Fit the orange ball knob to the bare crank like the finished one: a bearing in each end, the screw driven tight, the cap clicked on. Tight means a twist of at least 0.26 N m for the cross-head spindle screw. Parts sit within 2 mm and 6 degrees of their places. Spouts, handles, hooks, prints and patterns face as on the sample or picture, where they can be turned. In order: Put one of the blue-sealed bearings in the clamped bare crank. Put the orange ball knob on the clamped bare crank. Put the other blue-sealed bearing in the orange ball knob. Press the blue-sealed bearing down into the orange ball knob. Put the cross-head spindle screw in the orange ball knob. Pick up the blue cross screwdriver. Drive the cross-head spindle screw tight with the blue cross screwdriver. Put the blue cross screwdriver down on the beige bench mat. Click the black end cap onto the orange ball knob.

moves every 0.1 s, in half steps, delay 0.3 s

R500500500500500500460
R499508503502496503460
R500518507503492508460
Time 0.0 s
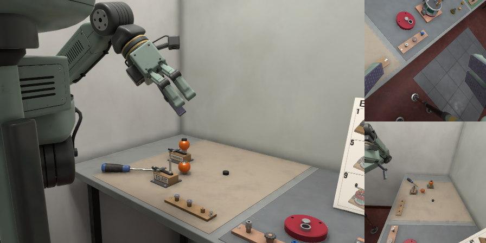C513 R502535411562574474505464407120e401542465

R501540513508482516460
R501562521512472526460
R501586528514464536460
R501604535517458544460
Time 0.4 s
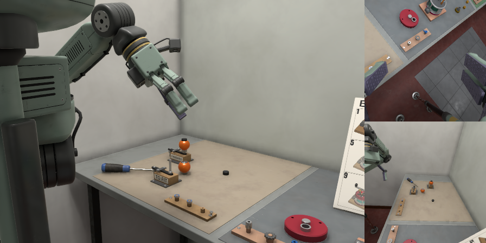C513 R502539412559578480513467407103e400539464

R500604536516460547460e543400486
R499590532514466543460e571436506
R501564523511474531460e571476518
R500544514506484520468e556496516
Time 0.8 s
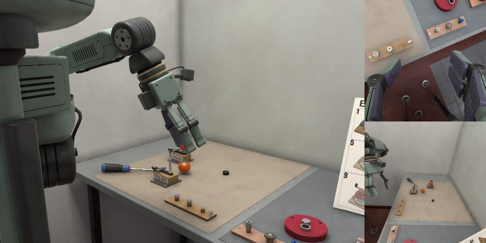C513 R502557418539592501543483411071e401525461

R500524507505492511500e531500511
hold
hold
hold
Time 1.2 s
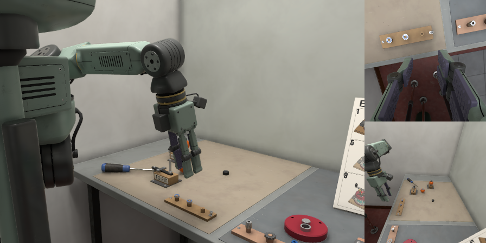C513 R502570423518598511559499419035e414517463

R500500500
R501506509497498502500
R504516521494496506500
R507530541490492511500
R507542555488490515500
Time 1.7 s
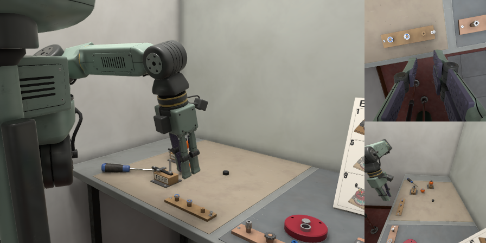C513 R502570423516598513559500419025e415517464

R509556561486490516500
R507562555487490513500
R506560539492492510500
R504552524497496507500
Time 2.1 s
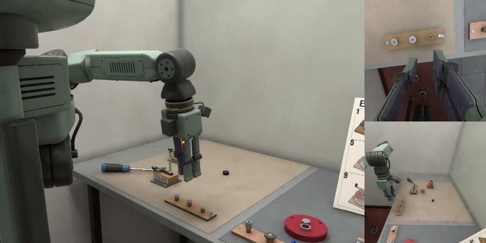C513 R503576431509599507563500423025e416520465

R502538511
R500522504500500500500
R500510500
hold
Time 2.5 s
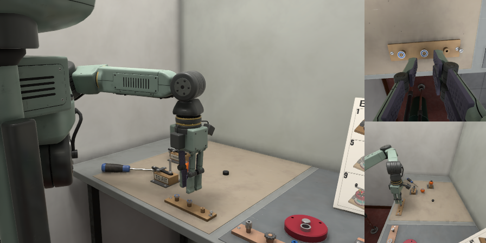C513 R504589440500600500567500426025e418527468

hold
hold
R500506500
R502514499
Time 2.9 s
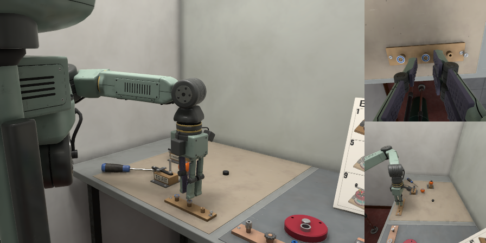C513 R504592440500600500567500426025e418528468

R502520499
R500524500
R500520500
R500512500
R500506500
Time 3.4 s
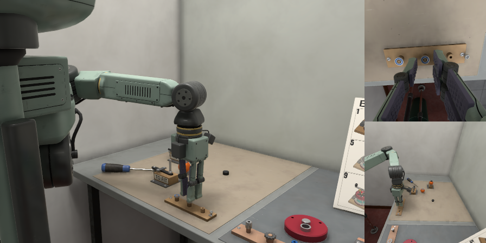C513 R505594440500600500567500426025e419529468

hold
hold
R500500500500500500484
hold
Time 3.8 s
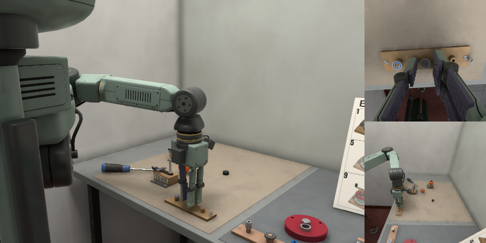C513 R505598440500600500567500426025e419530469

hold
hold
hold
hold
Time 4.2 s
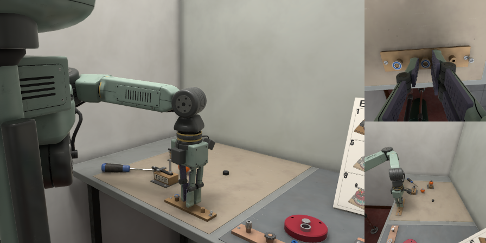C513 R505598440500600500567500426017e419530469

R500500500500500500495
hold
hold
hold
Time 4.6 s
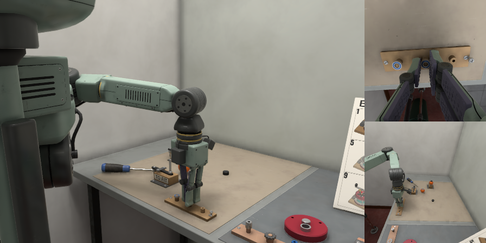C513 R505598440500600500567500426013e419530469

hold
R500492500
R500480500
R499464503
R498452508e492486495
R491444527500496500500e480486491
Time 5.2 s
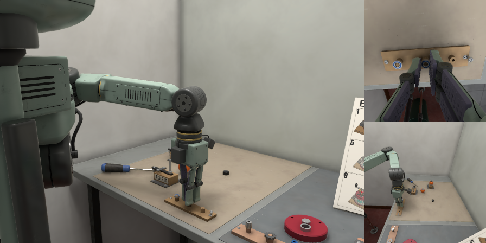C513 R505596440500600500567500426013e419530469

R484446549500494500500
R472452575500492500500
R465462597501492502500
R462472610501490502500
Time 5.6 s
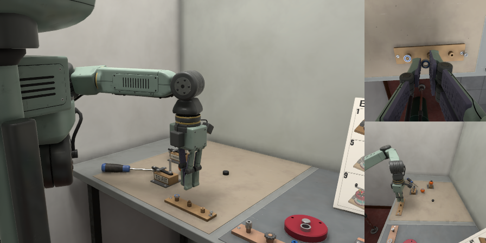C513 R503586444500600500569500427013e417527467

R463478612500488500500
R466484598500490500500
R470486582503492501500
R479492556
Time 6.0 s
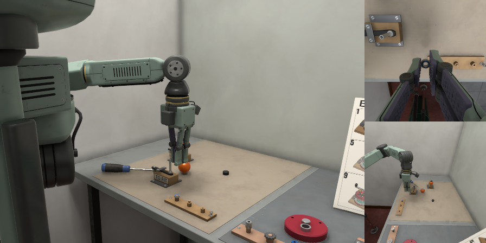C513 R496578465500600499573499432013e407526464

R489498531503498501500
R497502514
R500502504500498500500
R500500500
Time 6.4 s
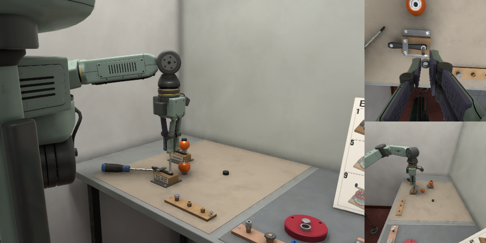C513 R491576480500600500577500436013e403527462

R500500500500500500500
hold
R502506499
R502514499
R502522499
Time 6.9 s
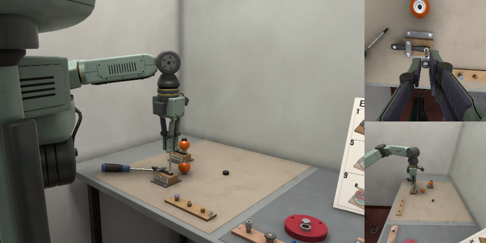C513 R490576481500600500577500436013e403527462

R503528498
R502526499
R500520500
R500514500
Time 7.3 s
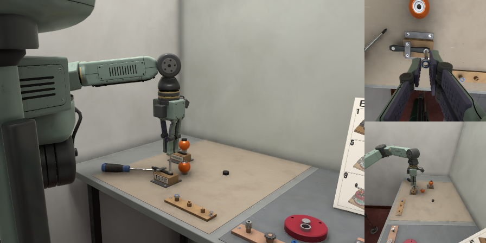C513 R491578481500600500577500436013e403528463

R500508500
hold
hold
hold
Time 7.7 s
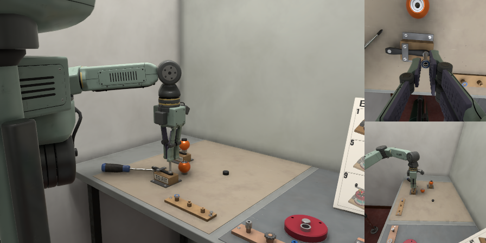C513 R491583481500600500577500436013e403530463

R502506499
R502514499
R500526500
R500534500
R500534500
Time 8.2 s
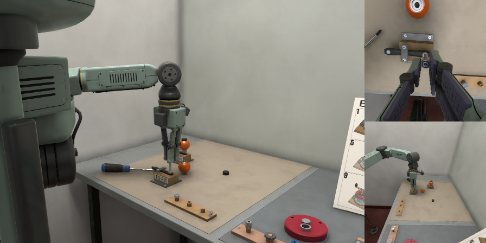C513 R491584481500600500577500436013e403530463

R500528500e498522504
R500518500
R500510500
hold
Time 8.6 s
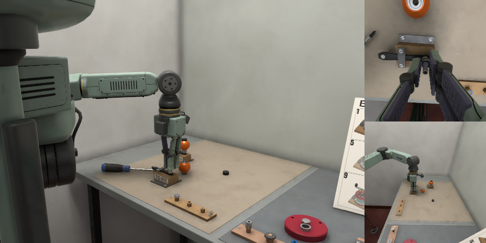C513 R491591481500600500577500436013e402533464

hold
R500500500
hold
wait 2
R500500500500500500513
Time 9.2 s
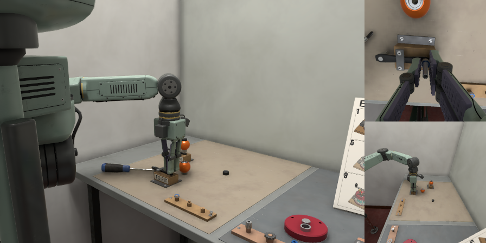C513 R491592481500600500577500436013e402535464

hold
hold
hold
hold
hold
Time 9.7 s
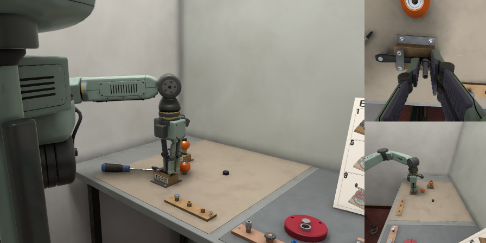C513 R491592481500600500577500436020e402535464

R500492500
R500482500
R501468502502500499500
R502456503505500497536
R505454511514500489500
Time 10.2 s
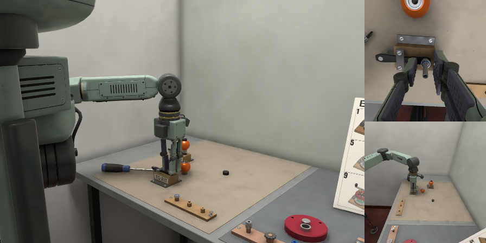C513 R491592481500600500577500436026e402535464

R508462519525500479500
R511480528537500469500
R515494538548500460500
R517510541549500458500
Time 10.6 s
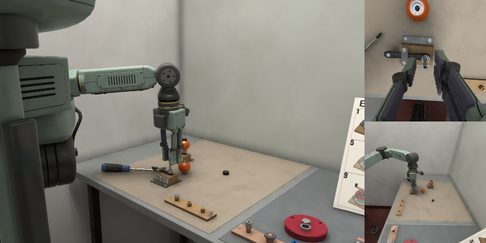C513 R492584482504600505577500436032e401531463

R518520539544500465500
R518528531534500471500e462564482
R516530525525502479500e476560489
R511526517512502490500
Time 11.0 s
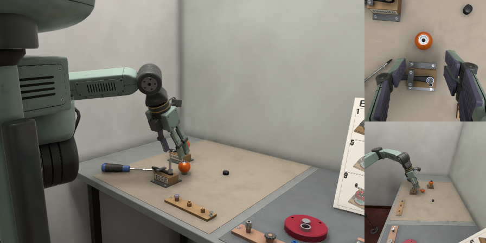C513 R494582489529589535577500436062e388536457

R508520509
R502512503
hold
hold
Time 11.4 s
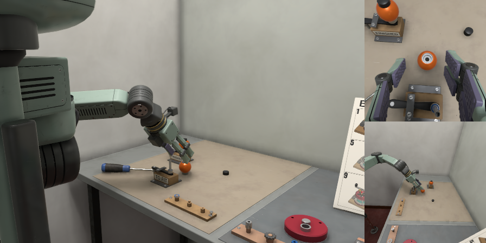C513 R498588495542576550577500436062e383548454

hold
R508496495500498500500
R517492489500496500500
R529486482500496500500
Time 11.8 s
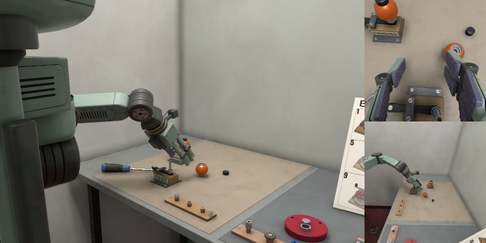C513 R498589495542576550577500436062e383548454

R540484477500494500500
R549490476502492499500
R549498480502492499500
R539506487
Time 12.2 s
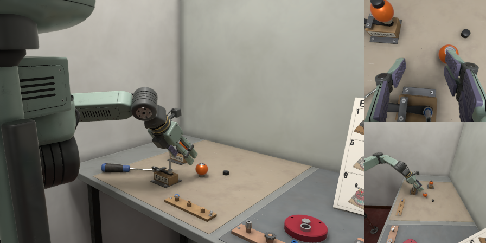C513 R501587493541576551578500437062e386547457

R528512496500498500500
R516514502
R507512503
R502508503
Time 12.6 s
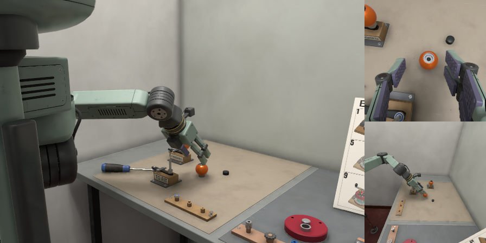C513 R512587489539575554581500441062e399545464

hold
hold
hold
R501506502
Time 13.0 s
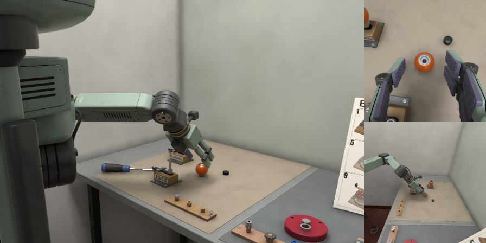C513 R513589489539575554581500441062e399546464

R502514503
R504524507
R506532513
R509534513
R508530512
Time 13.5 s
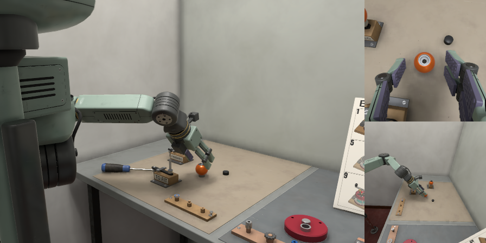C513 R513590490539575553581500441062e400547465

R505522508
R503514505
R501508502
hold
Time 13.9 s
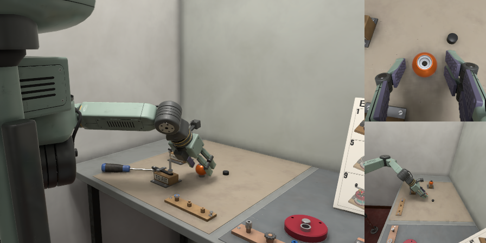C513 R515598493539575553581500441062e401552465

hold
R500500500500498500468
hold
R500500500500500500500
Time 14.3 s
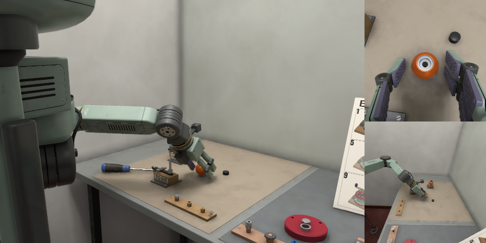C513 R515599493539575553581500441062e401553465

hold
hold
hold
hold
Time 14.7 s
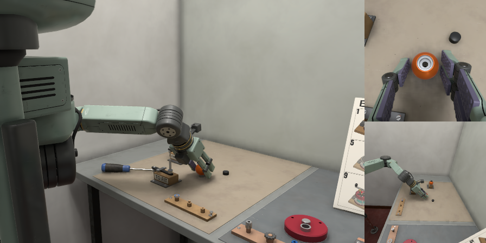C513 R515599493538575554581500442045e402553466

hold
hold
hold
R500492500
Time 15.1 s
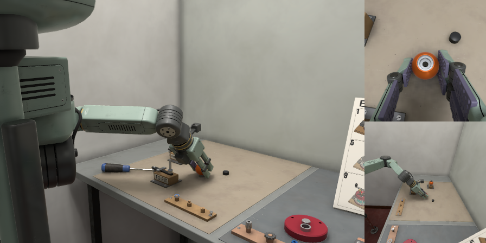C513 R515599493538575554581500442039e402553465

R500482500
R500466500
R497452499
R485438495e486462493
R470434491e473456484
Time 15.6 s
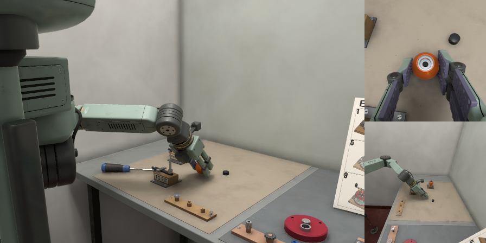C513 R515597493538575554581500442039e402552465

R450436482
R435444478
R434458479
R436470479
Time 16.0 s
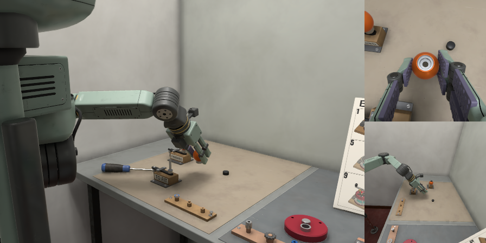C513 R512585492538575554581500442039e398544464

R457484485
R473492491
R489498498
hold
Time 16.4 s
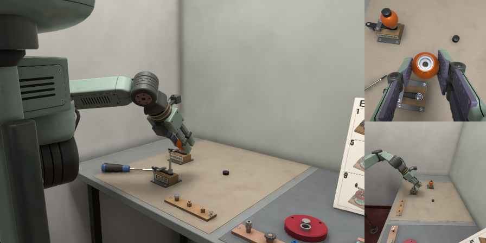C513 R499576487539575554581500442039e385541456

hold
hold
R493502490
R484506479
R479514471
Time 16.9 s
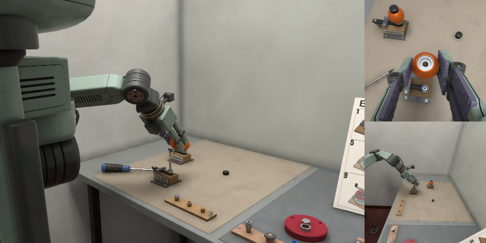C513 R495574486538575554581500442039e382541453

R479520468
R486524478
R493524490
R499520498
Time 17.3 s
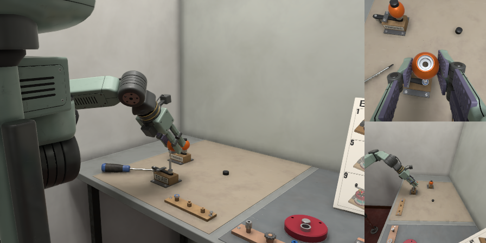C513 R492576482538575554581500442039e379542451

R500512500
hold
hold
R500508500
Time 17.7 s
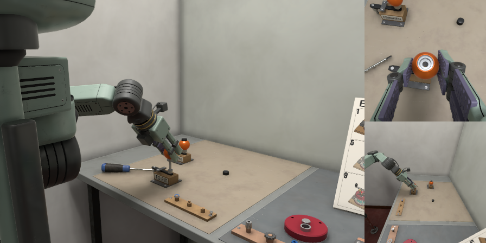C513 R490581480538575554581500442039e377545449

R500516500
R500526500
R498532501
R498532501
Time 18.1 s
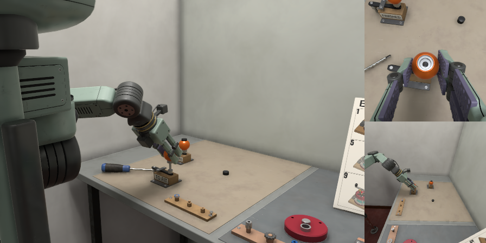C513 R490582480538575554581500442039e377545449

R500524500
R502514499
R500510500
R500512500
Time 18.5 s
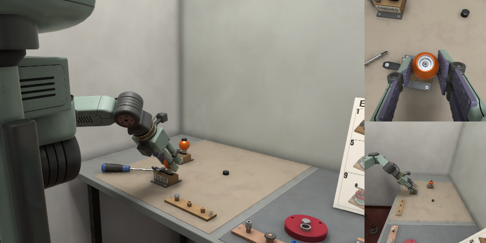C513 R490589480538575554581500442039e377549449

hold
hold
R500506500498500501500
R500502500500500500519
R500500500
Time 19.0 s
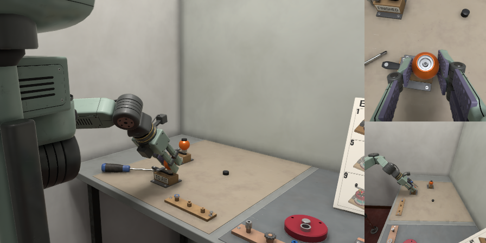C513 R490589480539574554581500442039e376550449

hold
hold
hold
hold
hold
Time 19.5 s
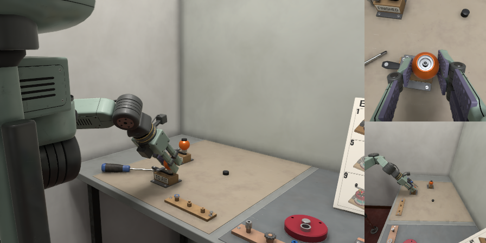C513 R490589480539574555581500442039e376550449

hold
hold
hold
hold
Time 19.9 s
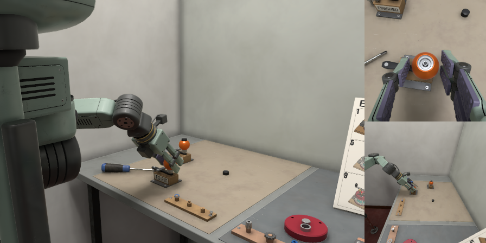C513 R490589480539574554581500442053e376550449

hold
R500492500
R500480500
R500464500
R501450497498500501500
R501448490493500504500
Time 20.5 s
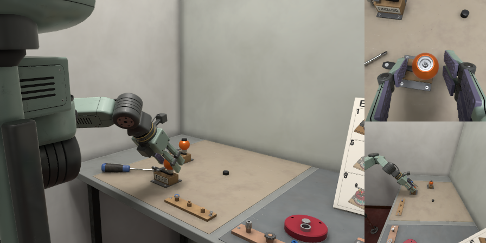C513 R490588480539574554581500442058e376549449

R505452478488500508466
R511478457478500517500
R515508435464500526500
R519538411452500533500
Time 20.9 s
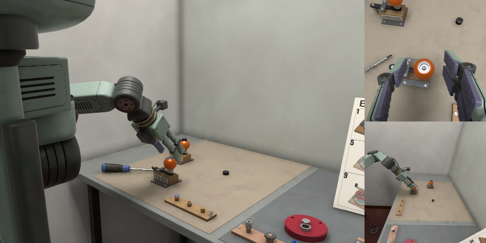C513 R491577477537578551581500442058e379541450

R520556402447500539500
R518558407450500537500
R515550424457500530500
R508536450471500518500
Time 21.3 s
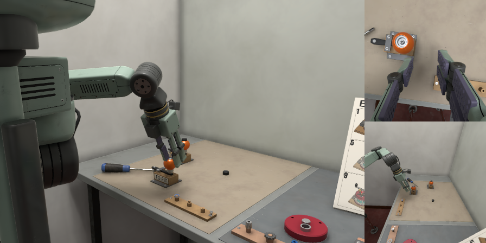C513 R494583460517596523581500442030e395533460

R505522471483500511500
R503510486
R501502497498500501500
R500500500
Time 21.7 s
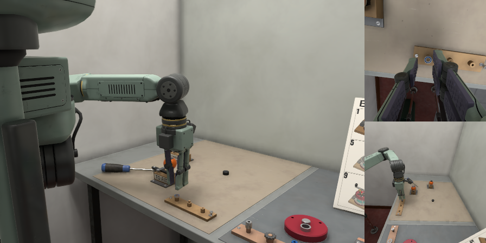C513 R496591448501600501581500442024e407533466

hold
R500502500
R501508502
R501516502
R500522500
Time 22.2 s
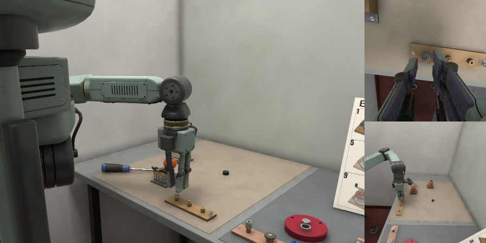C513 R496591448500600500581500442024e408534466

R500526500
R500520500
R500514500
hold
